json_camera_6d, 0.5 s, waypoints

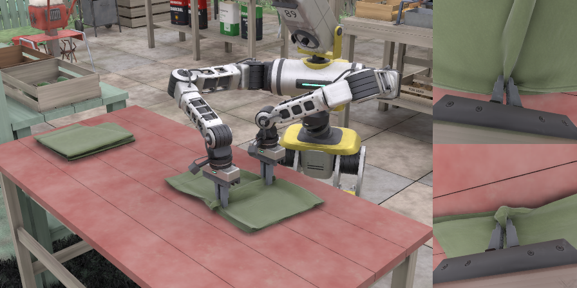R 17 170 1571, 4 92 40, -67 -27 70, 8. L 158 113 1683, 3 92 40, -66 -28 69, 7. Base. Camera 1609, -3 -91 -40
{"right": {"position": [0.017, 0.170, 1.571], "rotation": [-0.745, 0.296, -0.597, -0.665, -0.272, 0.696], "gripper": 0.008}, "left": {"position": [0.158, 0.113, 1.683], "rotation": [-0.748, 0.283, -0.600, -0.663, -0.278, 0.695], "gripper": 0.007}, "base": [0.000, 0.000, 0.000]}

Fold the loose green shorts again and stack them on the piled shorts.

{"right": {"position": [0.016, 0.137, 1.555], "rotation": [-0.746, 0.296, -0.596, -0.664, -0.273, 0.696], "gripper": 0.005}, "left": {"position": [0.157, 0.080, 1.669], "rotation": [-0.748, 0.285, -0.600, -0.663, -0.279, 0.694], "gripper": 0.006}, "base": [0.000, 0.000, 0.000]}
